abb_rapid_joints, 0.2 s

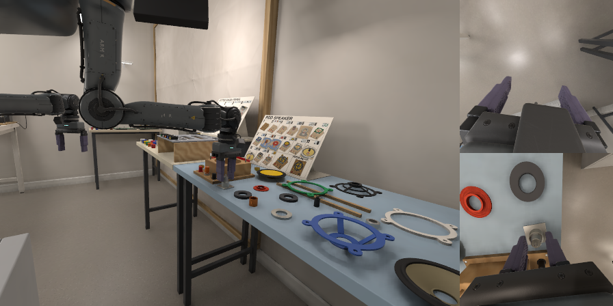R joints -3 -10 64 104 -16 -94 -89, 206 -530 840, 0 1 -100, -64 77 1, 36. L joints 0 1 -11 99 4 -99 7, 428 180 874, 0 0 -100, 0 -100 0, 94. Torso joints 554. Camera -510 -545 1055, 98 0 -18, 1 -100 4
T_ROB_R: MoveAbsJ [-3.5,-9.9,64.2,103.9,-15.7,-94.0,-88.7], vmax, fine, tool0;
T_ROB_R: g_MoveTo 35.8;
T_ROB_L: MoveAbsJ [0.3,0.6,-11.0,98.7,4.0,-98.9,7.1], vmax, fine, tool0;
T_ROB_L: g_MoveTo 94.0;
Set_torso [553.7];

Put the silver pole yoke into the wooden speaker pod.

T_ROB_R: MoveAbsJ [-3.7,-9.8,64.0,103.3,-15.7,-93.2,-88.5], vmax, fine, tool0;
